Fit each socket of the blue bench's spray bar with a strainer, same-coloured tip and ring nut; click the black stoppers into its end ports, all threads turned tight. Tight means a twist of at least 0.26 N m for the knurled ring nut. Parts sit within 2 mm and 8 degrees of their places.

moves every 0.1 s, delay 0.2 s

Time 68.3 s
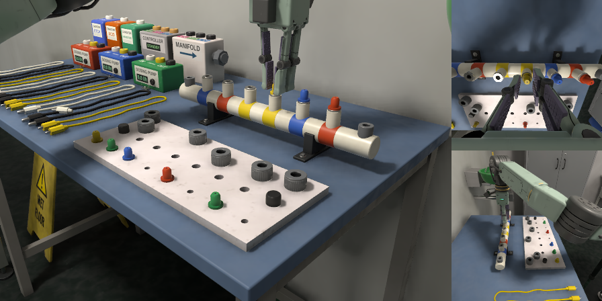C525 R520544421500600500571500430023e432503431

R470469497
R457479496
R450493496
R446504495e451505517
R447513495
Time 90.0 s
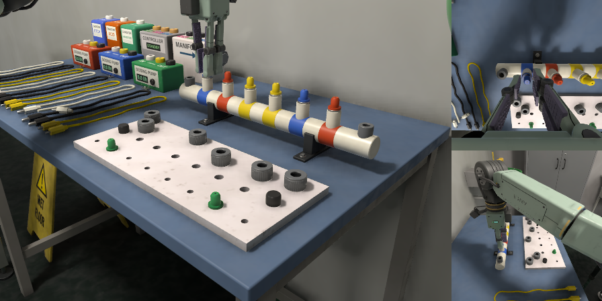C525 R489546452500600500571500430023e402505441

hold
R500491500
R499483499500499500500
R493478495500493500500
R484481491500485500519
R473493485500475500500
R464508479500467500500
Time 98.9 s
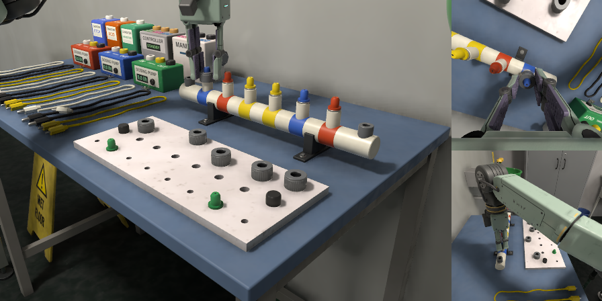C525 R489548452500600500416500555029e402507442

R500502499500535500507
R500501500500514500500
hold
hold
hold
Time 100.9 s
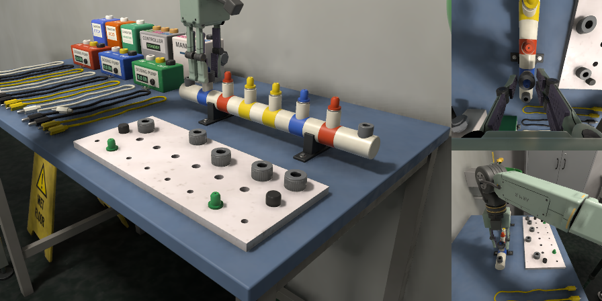C525 R489549452500600500448500414036e400497438

R500500500500442500500e499502501
R500500500501443500500
R500500500500443500500e499497499
R500500500500443500500e500503501
R500500500500443500500
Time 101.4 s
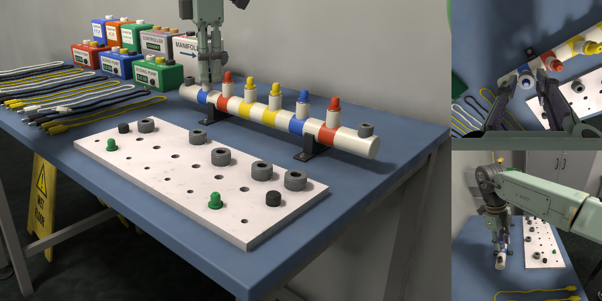C525 R489549452500600500545500411036e400496438

R500501500500443500500e500498499
R500500500500443500500e500502501
R500499500500444500500
R500500501500442500500e500498499
R500500500500442500500e500502501
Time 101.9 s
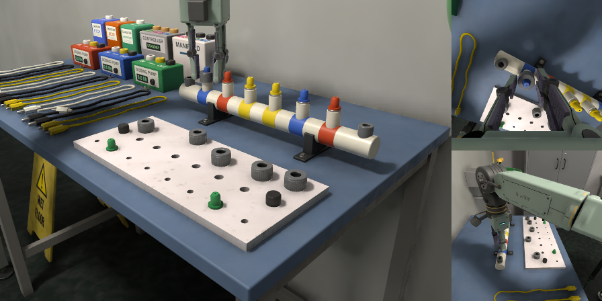C525 R489549452500600500598500480036e400497438

R500500500500444500500
R500500500500444500500
R500500500500443500500
R500500500500447500500e500490495
R500500500500465500500
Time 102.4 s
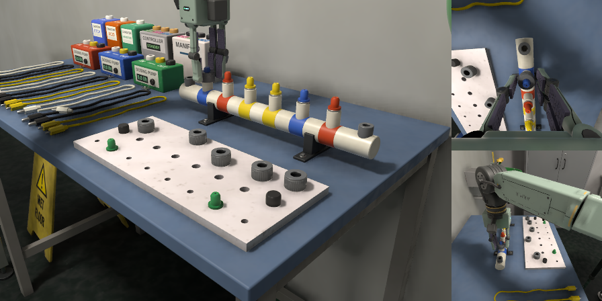C525 R489549452500600500561500579036e400494437

hold
R500500500500498500500
R500500500500500500488
hold
hold
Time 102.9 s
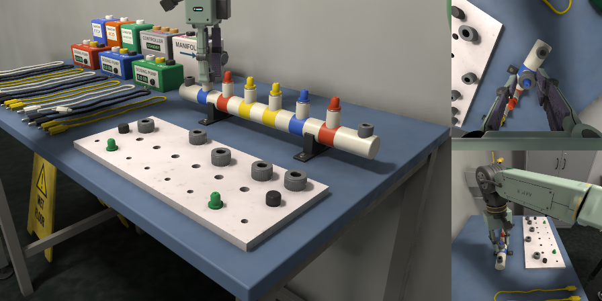C525 R489549452500600500524500597036e400492436

hold
hold
hold
hold
hold
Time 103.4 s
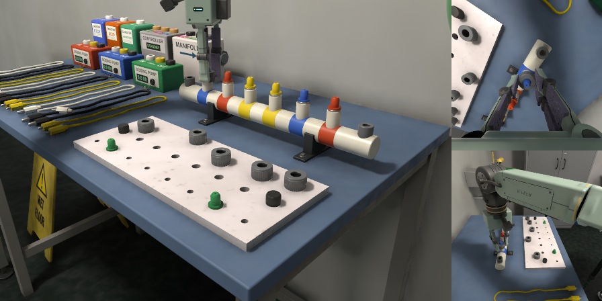C525 R489549452500600500524500597029e400492436

R500500500500522500500
R500500500500545500500
R500500500500557500500
R500500500500558500500
R500500500500558500500
R500500500500557500500
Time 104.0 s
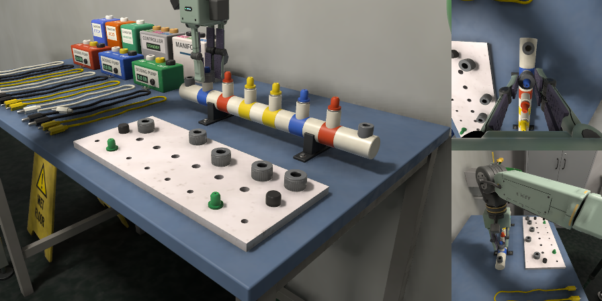C525 R489549452500600500581500558029e400497438

R500500500500556500500
R500500500500558500500
R500500500500558500500
R500500500500557500500
R500500500500557500500
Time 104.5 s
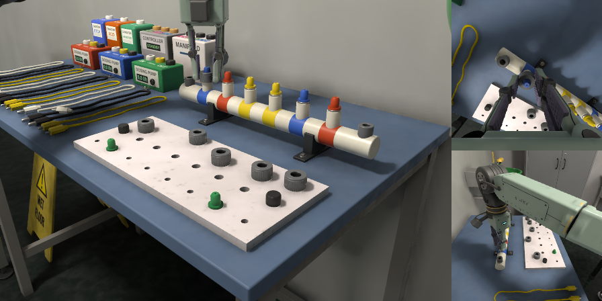C525 R489549452500600500596500472029e400502440

R501500500500557500500
R501500500500557500500
R501500500500558500500
R501500500500557500500e500500500
R501500500500557500500
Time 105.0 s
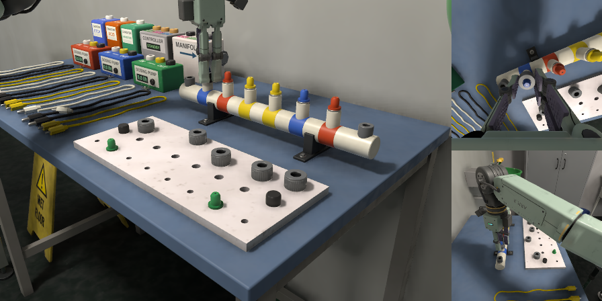C525 R489549452500600500528500404029e401506442

R501500500500558500500
R501500500500557500500
R501500499500557500500e499494498
R500500499500557500500
R500500499500558500500
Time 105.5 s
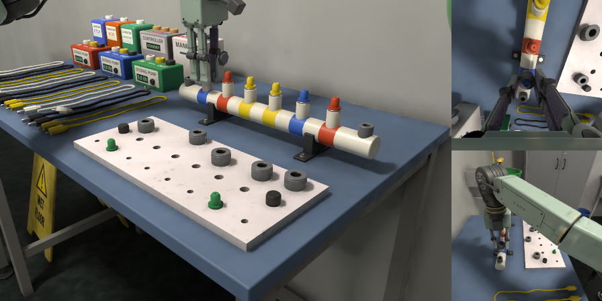C525 R489549452500600500434500425029e402509442

R500500499500557500500
R500500499500558500500e500498500
R500500499500557500500e498492498
R500500499500558500500
R500500499500557500500
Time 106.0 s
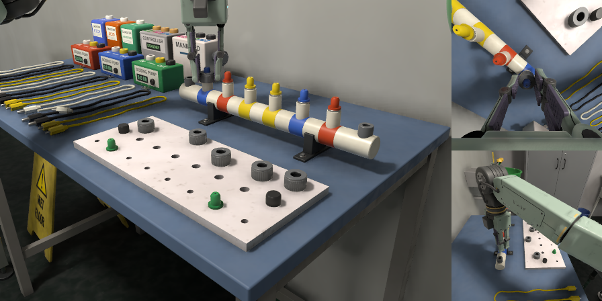C525 R489549452500600500401500517029e402508442

R500500499500557500500
R500500499500554500510
R500500500500535500507
R500500500500515500500
hold
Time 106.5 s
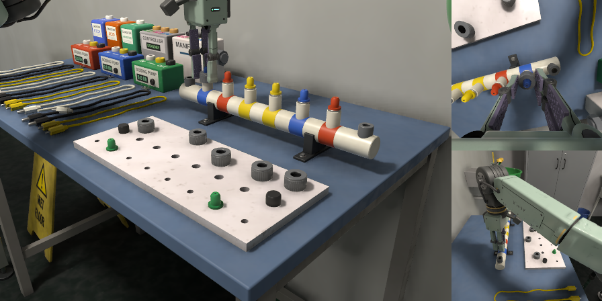C525 R489549452500600500461500592036e402510442

hold
hold
R500500500500496500500
R500500500500477500500
R500500500500457500500
R500500500500445500500
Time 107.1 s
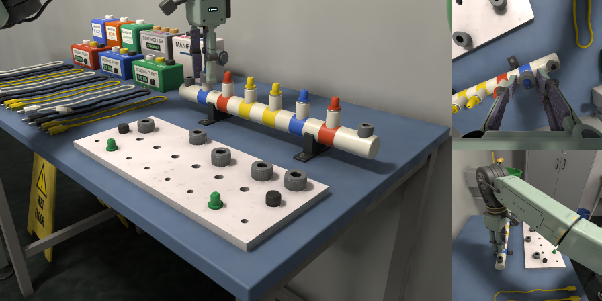C525 R489549452500600500462500592036e402510442

R499500500500443500500
R500499500500442500500
R500500500500443500500
R500500500500442500500
R500500500500442500500
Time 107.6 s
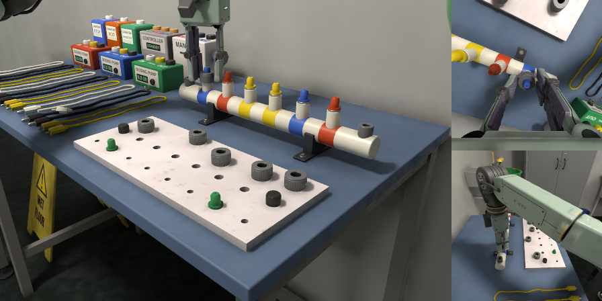C525 R489549452500600500404500529037e401506441

R500500500500443499500
R500500501500443500500
R500500500500444500500
R500500500500443500500
R500500500500443500500
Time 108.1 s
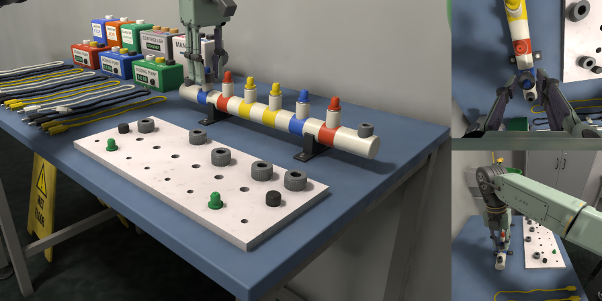C525 R489549452500600500432500426037e401500440

R500500500500442500500e499496499
R500499500500443500500
R500500500500443500500e499495498
R500500500500444500500e499502500
R500500500500442500500e499503501
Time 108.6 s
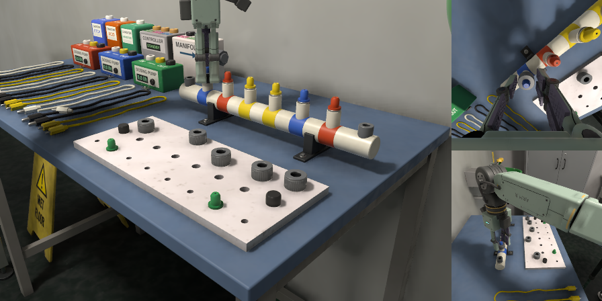C525 R489549452500600500526500403037e400496438

R500500500500442500500
R500500500501443500500e500500500
R500500500500443500500
R500500500500443500500e500500500
R499499501500442500500e500504502
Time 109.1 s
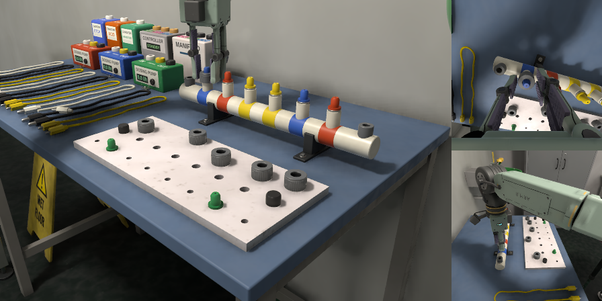C525 R489549452500600500595500470037e400497438

R500500499500443500500
R500501500500443500500e500501500
R500500500500443500500e500500500
R500500500500443500500
R500500501500447500500
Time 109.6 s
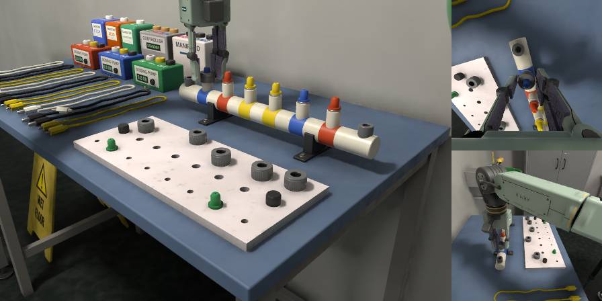C525 R489549452500600500582500557037e400497438

R500500500500465500500
hold
R500500500500498500500
R500499500500500500488
hold
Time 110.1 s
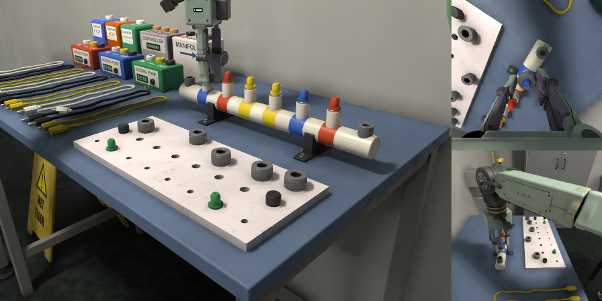C525 R489549452500600500524500597036e400494437

hold
hold
hold
hold
hold
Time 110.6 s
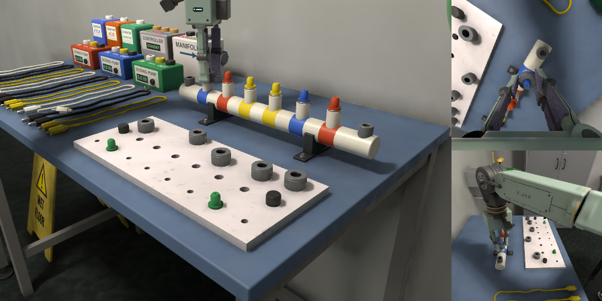C525 R489549452500600500524500597030e400494437

hold
R500500500500522500500
R500501500500545500500e500514506
R500501500500556500500
R500501500500557500500
R500501500500557500500
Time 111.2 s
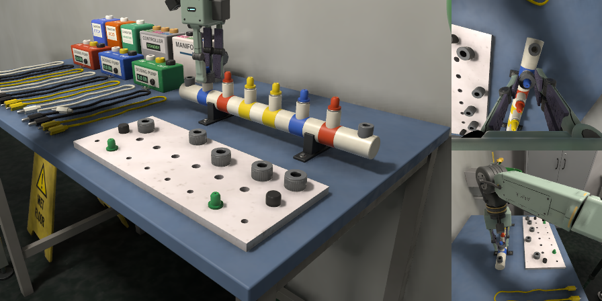C525 R489549452500600500568500574029e400498439

R500501500500557500500
R501501500500557500500
R501501500500557500500
R501501500500556500500
R501501500500556500500
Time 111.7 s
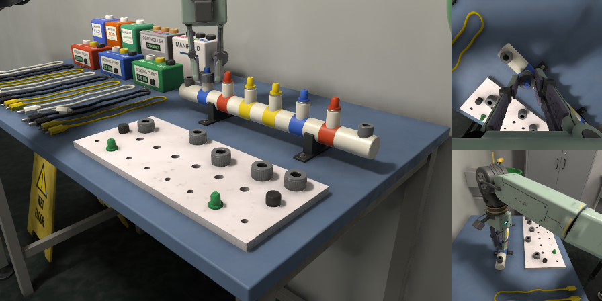C525 R489549452500600500598500481029e401504441

R501501500500558500500
R501501500500558500500
R501501500500557500500e501500500
R501501499500558500500
R501501499500557500500
